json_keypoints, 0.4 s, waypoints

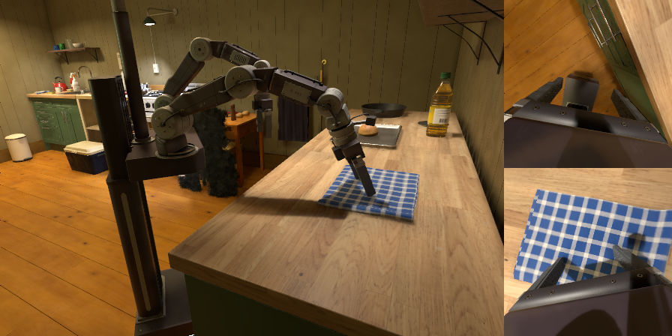R 577 -519 930, 39 -14 -91, -33 -94 0, 110. L 438 -4 984, 0 0 -100, 0 -100 0, 110. Camera 51 -1214 1297, 24 90 -35, 96 -28 -5
{"right": {"points": [530.2, -502.0, 1038.9, 598.3, -457.3, 929.4, 555.1, -579.9, 929.6]}, "left": {"points": [437.8, -4.4, 1103.6, 437.6, -69.2, 983.5, 437.5, 60.8, 983.7]}}

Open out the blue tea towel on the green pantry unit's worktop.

{"right": {"points": [541.4, -487.1, 1063.7, 605.9, -460.2, 954.7, 570.8, -550.6, 954.9]}, "left": {"points": [437.8, -4.7, 1103.5, 437.8, -69.6, 983.4, 437.7, 60.4, 983.6]}}
